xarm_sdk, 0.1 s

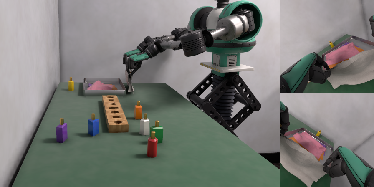R 499 -245 110, 22 11 -97, 98 1 22, 0, tips 14 35 125, 18 46 124, 6 45 63, -10 43 56, -22 42 51. L 502 -49 115, 24 -10 -97, -97 -2 -24, 0, tips 16 -42 122, 17 -57 124, 7 -45 62, -10 -43 56, -22 -42 51. Base. Camera 722 1411 370, -18 -95 -24, -98 17 5
right.set_servo_cartesian([499.1, -245.2, 110.0, 167.3, -6.2, 92.0])
right.set_gripper_position(0)
right.move_thumb(13.8, 35.4, 124.9)
right.move_index(17.5, 45.9, 123.9)
right.move_middle(6.4, 45.0, 62.7)
right.move_ring(-10.1, 42.6, 55.9)
right.move_little(-22.0, 41.8, 50.9)
left.set_servo_cartesian([502.3, -49.3, 115.5, -166.0, -5.8, -90.5])
left.set_gripper_position(0)
left.move_thumb(15.7, -42.4, 122.2)
left.move_index(16.6, -56.5, 123.9)
left.move_middle(6.6, -45.0, 62.4)
left.move_ring(-10.1, -43.0, 55.6)
left.move_little(-22.0, -41.9, 50.8)
base.move(0.0, 0.0, 0.0)

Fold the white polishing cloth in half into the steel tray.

right.set_servo_cartesian([514.8, -244.5, 104.9, 166.6, -6.4, 92.1])
right.move_thumb(20.9, 77.5, 102.8)
right.move_index(25.7, 12.1, 100.0)
right.move_middle(6.5, 45.0, 62.6)
right.move_ring(-10.6, 42.1, 56.4)
right.move_little(-21.4, 41.4, 51.1)
left.set_servo_cartesian([518.5, -49.2, 110.7, -165.4, -5.8, -90.6])
left.move_thumb(19.5, -73.2, 104.9)
left.move_index(22.5, -25.3, 105.7)
left.move_middle(6.6, -45.0, 62.3)
left.move_ring(-10.2, -43.2, 55.4)
left.move_little(-21.6, -41.9, 50.7)
base.move(0.0, -0.1, 0.0)
